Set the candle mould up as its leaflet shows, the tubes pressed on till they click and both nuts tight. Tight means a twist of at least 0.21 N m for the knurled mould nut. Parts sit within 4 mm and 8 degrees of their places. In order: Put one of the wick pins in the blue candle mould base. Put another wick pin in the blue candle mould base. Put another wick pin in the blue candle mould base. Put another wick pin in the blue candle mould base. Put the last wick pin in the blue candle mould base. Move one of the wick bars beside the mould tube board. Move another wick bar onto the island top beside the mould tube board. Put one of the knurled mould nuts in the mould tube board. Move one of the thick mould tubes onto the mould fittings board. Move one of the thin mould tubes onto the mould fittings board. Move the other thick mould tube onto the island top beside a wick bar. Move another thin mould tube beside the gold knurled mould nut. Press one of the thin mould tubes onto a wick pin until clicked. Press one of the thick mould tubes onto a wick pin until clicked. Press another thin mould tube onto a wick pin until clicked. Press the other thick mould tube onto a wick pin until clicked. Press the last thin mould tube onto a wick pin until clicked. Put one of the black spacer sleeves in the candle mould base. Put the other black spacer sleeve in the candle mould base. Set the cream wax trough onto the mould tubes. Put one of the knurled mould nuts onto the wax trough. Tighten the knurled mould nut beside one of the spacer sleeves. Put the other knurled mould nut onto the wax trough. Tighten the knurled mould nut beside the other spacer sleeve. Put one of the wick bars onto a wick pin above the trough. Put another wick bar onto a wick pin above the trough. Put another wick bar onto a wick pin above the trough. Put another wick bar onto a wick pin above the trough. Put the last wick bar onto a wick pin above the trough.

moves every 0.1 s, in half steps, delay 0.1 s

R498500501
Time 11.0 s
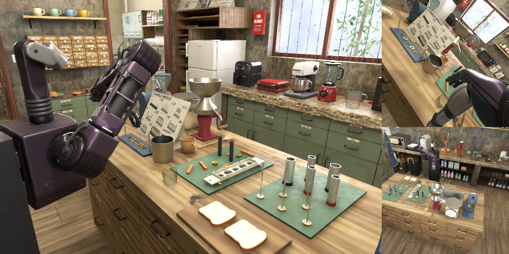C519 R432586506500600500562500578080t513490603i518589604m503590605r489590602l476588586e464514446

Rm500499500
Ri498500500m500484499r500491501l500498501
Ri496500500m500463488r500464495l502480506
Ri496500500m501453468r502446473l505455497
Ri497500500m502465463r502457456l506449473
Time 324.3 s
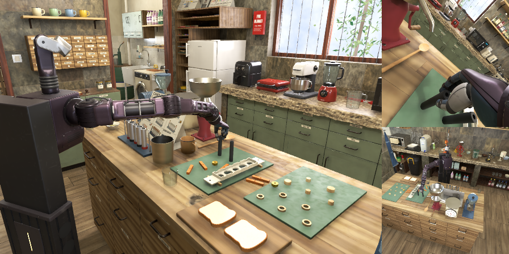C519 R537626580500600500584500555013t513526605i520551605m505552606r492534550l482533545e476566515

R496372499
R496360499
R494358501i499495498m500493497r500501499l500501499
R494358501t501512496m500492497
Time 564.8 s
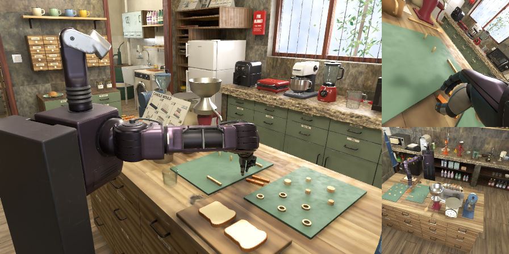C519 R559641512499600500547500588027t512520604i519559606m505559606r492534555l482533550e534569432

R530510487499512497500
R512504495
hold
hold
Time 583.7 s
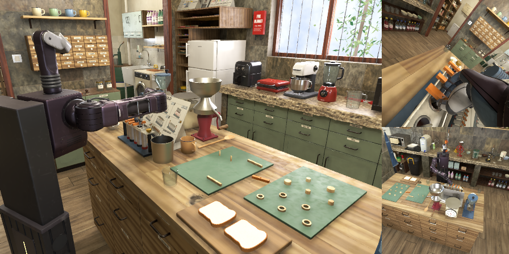C519 R424615614492600496434498575010t514527604i520550605m505549605r491536547l482535543e460567536

R497498499499500503500
hold
hold
hold
hold
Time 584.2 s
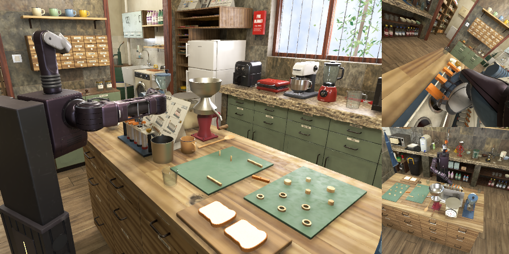C519 R424615614487599494434496575010t514527604i520550605m505549605r491536547l482535543e460568536

R497500499501498497500
R497502497504496494500
R497504497506496493500
R497504497
R497506499501500497500
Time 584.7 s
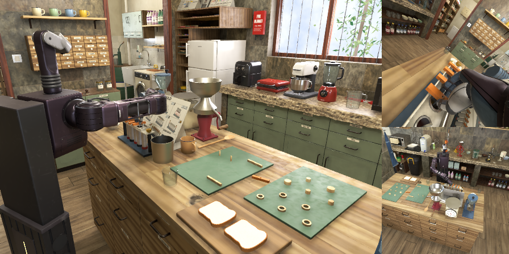C519 R424615614491599496432497574010t514527604i520550605m505549605r491536547l482535543e460568536

R497508499
R496508500t500509498m500496498
hold
R497498499
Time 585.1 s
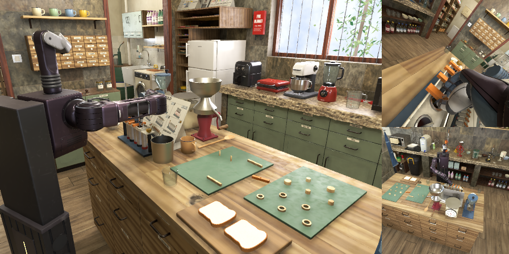C519 R424617614491600496433497574010t513527604i520550605m505549605r491536547l482535543e460569536

hold
hold
hold
hold
hold
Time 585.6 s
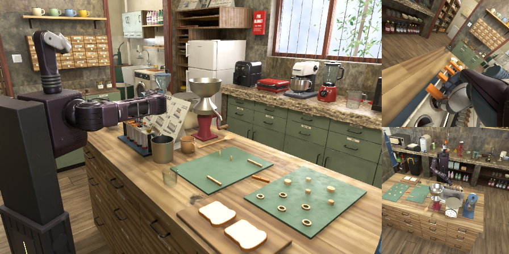C519 R424617614491600496433497574010t513527604i520550605m505549605r491536547l482535543e460569536

Rt500508498i500497499
Rt500503499i500499499m500498499
Rt500499500i500501500m500501500
Rt500497500i500503500m500503500
Rt500496500i500504500m500504500
hold
